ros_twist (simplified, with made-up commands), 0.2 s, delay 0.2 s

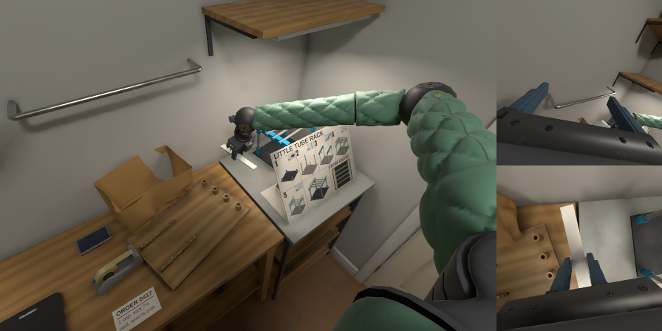R 816 -254 158, 25 11 -96, 40 -92 0, 29. L 620 333 679, 91 -40 -7, -39 -92 6, 110. Base. Head -22 45. Camera 137 -28 812, 65 -26 -71, -37 -93 0

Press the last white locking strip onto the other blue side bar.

right_twist: {linear: {x: 0.072, y: -0.205, z: 0.083}, angular: {x: 0.00, y: 0.02, z: -0.08}}
right_gripper: {position: 0.000}
left_twist: {linear: {x: 0.000, y: 0.000, z: 0.000}, angular: {x: 0.00, y: 0.00, z: 0.00}}
left_gripper: {position: 0.110}
cmd_vel: {linear: {x: 0.000, y: 0.000}, angular: {z: 0.00}}
head: {pan: 0.00, tilt: 0.00}
